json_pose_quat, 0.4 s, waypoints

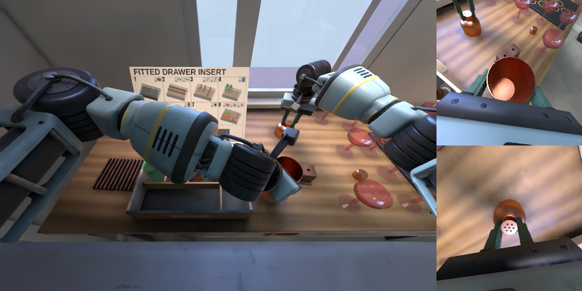R 648 -298 67, 0 -1 -100, 37 93 -1, 30. L 371 -175 144, 33 -63 -70, -88 -47 1, 75. Base. Head 0 52. Camera 193 0 495, 62 0 -79, 0 -100 0
{"right": {"position": [0.648, -0.298, 0.067], "rotation": [0.001, -0.188, -0.982, 0.003], "gripper": 0.030}, "left": {"position": [0.371, -0.175, 0.144], "rotation": [0.203, 0.791, -0.474, 0.328], "gripper": 0.075}, "base": [0.000, 0.000, 0.000], "head": [-0.001, 0.906]}

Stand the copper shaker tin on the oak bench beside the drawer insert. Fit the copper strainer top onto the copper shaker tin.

{"right": {"gripper": 0.000}, "left": {"position": [0.371, -0.174, 0.138], "rotation": [0.203, 0.792, -0.474, 0.328], "gripper": 0.065}}
